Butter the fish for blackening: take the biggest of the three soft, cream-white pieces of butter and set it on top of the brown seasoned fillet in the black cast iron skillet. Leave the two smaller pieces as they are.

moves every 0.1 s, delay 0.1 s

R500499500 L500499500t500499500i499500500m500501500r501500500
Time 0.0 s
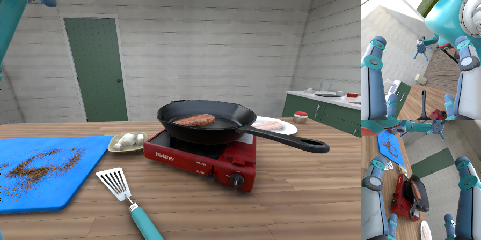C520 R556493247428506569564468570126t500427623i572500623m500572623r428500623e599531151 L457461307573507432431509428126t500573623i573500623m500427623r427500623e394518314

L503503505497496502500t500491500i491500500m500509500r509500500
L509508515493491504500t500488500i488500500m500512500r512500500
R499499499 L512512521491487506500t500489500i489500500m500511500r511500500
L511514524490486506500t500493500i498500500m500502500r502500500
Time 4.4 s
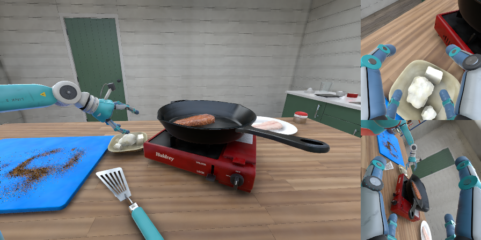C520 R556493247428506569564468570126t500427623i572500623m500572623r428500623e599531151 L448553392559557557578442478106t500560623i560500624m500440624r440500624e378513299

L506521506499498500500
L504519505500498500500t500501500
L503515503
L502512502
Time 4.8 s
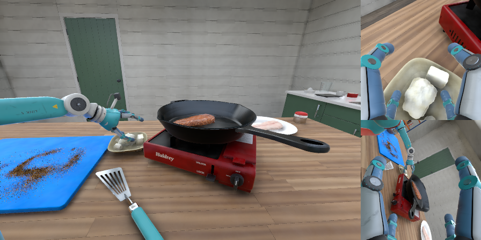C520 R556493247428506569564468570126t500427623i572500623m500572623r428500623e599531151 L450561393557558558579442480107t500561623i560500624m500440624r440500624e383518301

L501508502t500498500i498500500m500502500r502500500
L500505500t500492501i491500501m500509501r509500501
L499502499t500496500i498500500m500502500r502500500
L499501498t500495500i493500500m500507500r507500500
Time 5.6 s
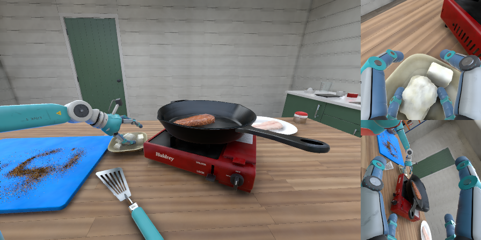C520 R556493247428506569564468570126t500427623i572500623m500572623r428500623e599531151 L450565393557558558579442479087t500550623i547500624m500450624r449500624e384520301

L499501498t500498500i502500500m500502500r502500500
Lt500497500i494500499m500508499r508500499
L498500499t500502500i508500500m500502499r502500499
L498501499r504500500
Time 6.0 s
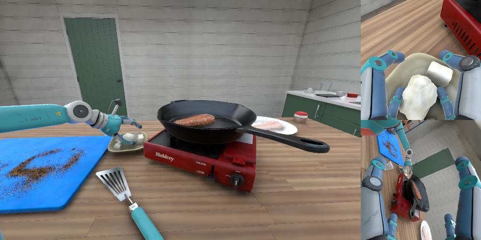C520 R556493247428506569564468570126t500427623i572500623m500572623r428500623e599531151 L450565393557558558579442479080t500546623i541500623m500452623r451500623e384520300

L498502499i499500500m500501500r501500500
L499502498t500493499i487500498m500511499r511500499
L498502498t500497500i497500500m500504500r504500500
L498503498t500497500m500506500r505500500
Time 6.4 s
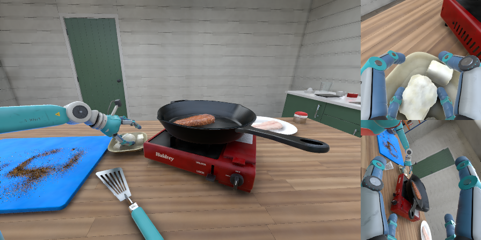C520 R556493247428506569564468570126t500427623i572500623m500572623r428500623e599531151 L449565393557557558579442479075t500542623i538500622m500453623r451500623e383520300

Lt500491499i489500498m500515499r515500499
Lt500499500i502500500m500504500r504500500
L499502499t500499500i499500500m500502500r502500500
L499502499t500494499i493500499m500513499r513500499
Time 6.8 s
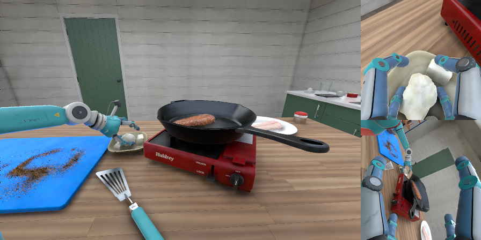C520 R556493247428506569564468570126t500427623i572500623m500572623r428500623e599531151 L449566393557557558579442479071t500539623i536500622m500455623r452500623e383520300

Lt500500501i502500500m500504500r504500500
L499502499t500500501i500500501m500502500r502500500
Lt500504500i506500501m500506500r509500500
Lt500502500m500507500r511500500
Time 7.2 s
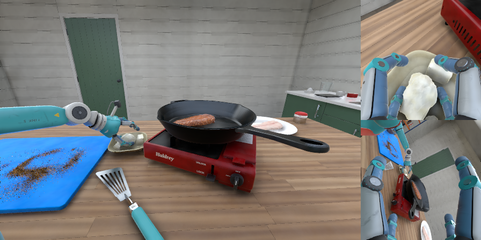C520 R556493247428506569564468570126t500427623i572500623m500572623r428500623e599531151 L449566393557557558579442479068t500537623i536500623m500456623r453500623e383520300

Li503500500m500508500r513500500
Lm500509500r513500499
Lm500510500r514500499
Lm500511500r515500499
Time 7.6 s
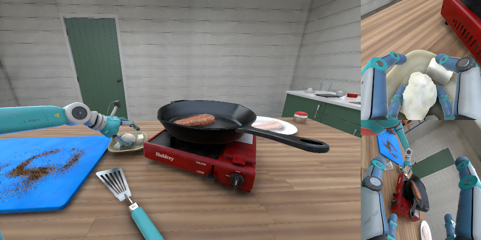C520 R556493247428506569564468570126t500427623i572500623m500572623r428500623e599531151 L449566392557558558579442479069t500539623i538500623m500457623r456500623e383520300

Lm500511500r515500499
Lm500512499r515500498
Lm500513499r515500498
hold
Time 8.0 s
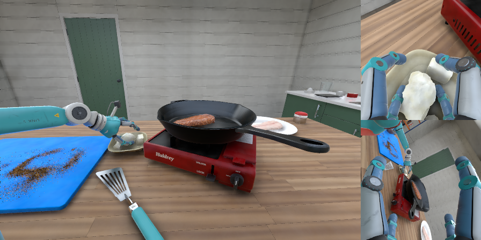C520 R556493247428506569564468570126t500427623i572500623m500572623r428500623e599531151 L449566392557558558579442479068t500539623i538500623m500457624r459500624e383520300

Lm500514498r515500497
Lm500514498
Lm500515498
L500499500m500515497
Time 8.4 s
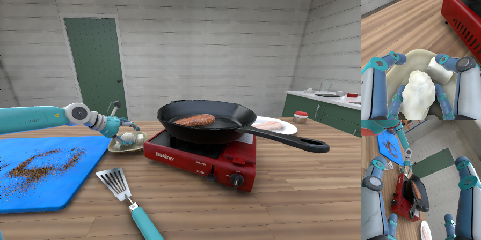C520 R556493247428506569564468570126t500427623i572500623m500572623r428500623e599531151 L449567392557558558579442480067t500539623i538500623m500458624r461500623e383520299

L500496500m500516497
L500492500
L500485500m500516497
L500479500
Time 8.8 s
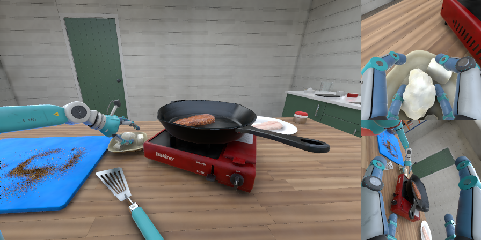C520 R556493247428506569564468570126t500427623i572500623m500572623r428500623e599531151 L449563392557558558579442480065t500539623i538500623m500460623r461500623e382519300

L500473499
L500471499
L500480500m500515496
L500492500
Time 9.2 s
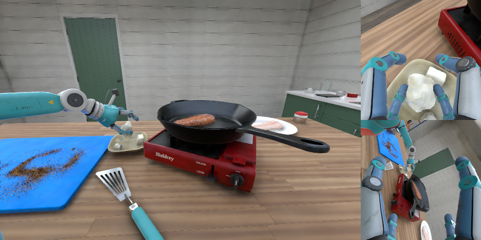C520 R556493247428506569564468570126t500427623i572500623m500572623r428500623e599531151 L449554392557558558579442480063t500539623i538500623m500462623r461500623e380514300

hold
Lm500512497
hold
Lm500511498
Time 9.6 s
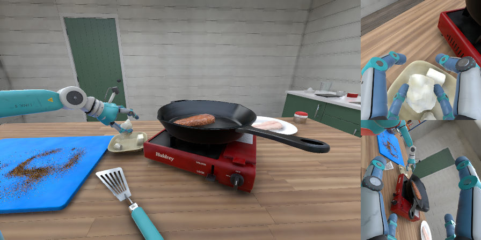C520 R556493247428506569564468570126t500427623i572500623m500572623r428500623e599531151 L449554392557558558579442480062t500539623i538500623m500463622r461500623e380514300

hold
Lm500510498
L500490500
L500478499m500509499
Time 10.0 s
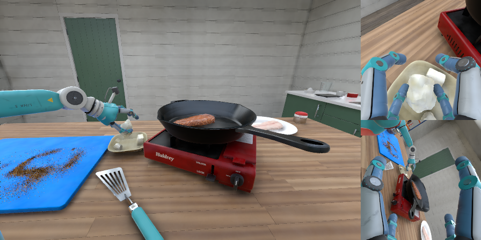C520 R556493247428506569564468570126t500427623i572500623m500572623r428500623e599531151 L449552392557558558579442480062t500539623i538500623m500463622r462500623e379513301

L502466499499500501500
L505459499498500502500m500509499r511500497
L510454500496500504500m500509499
L516451500493500506500r510500498
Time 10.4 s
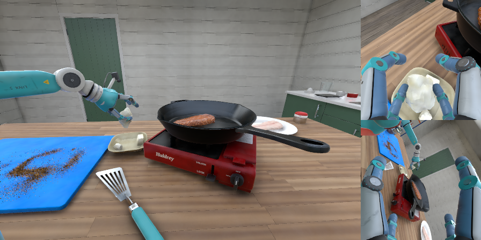C520 R556493247428506569564468570126t500427623i572500623m500572623r428500623e599531151 L451536392555561556581444482064t500539623i538500623m500462623r464500623e377504305

L526451500490500509500r509500498
L534454500488499511500m500510498
L536464500488499511500r508500499e531466540
L534474500489499510500r507500499e535484535
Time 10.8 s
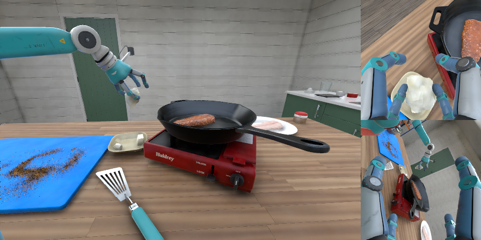C520 R556493247428506569564468570126t500427623i572500623m500572623r428500623e599531151 L464518392544577546589454491064t500539623i538500623m500462623r464500623e386487321

L534481500490499509500e542497534
L538485501490499510500m500509498r507500499e549501534
L543488501489499510500e557502533
L548492500489499510500r506500499
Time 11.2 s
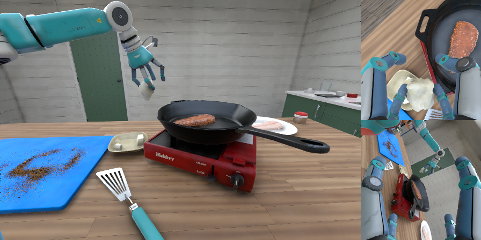C520 R556493247428506569564468570126t500427623i572500623m500572623r428500623e599531151 L480513392531589533595467499063t500539623i538500623m500462623r463500623e407487335

L553496500490499510500
L555500500491500509500m500508498
L556505499493500507500r506500499
L551511499496500504500m500507498
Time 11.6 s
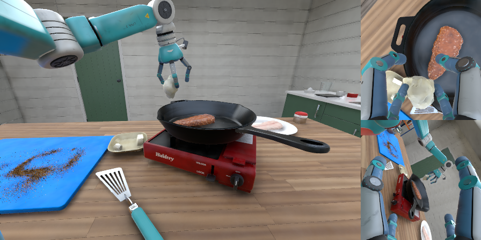C520 R556493247428506569564468570126t500427623i572500623m500572623r428500623e599531151 L503514392518596520598481503062t500539623i538500623m500463623r462500623e437486343

L542517499498500502500
L533520499m500506499r506500499
L523522499
L514521499m500505499
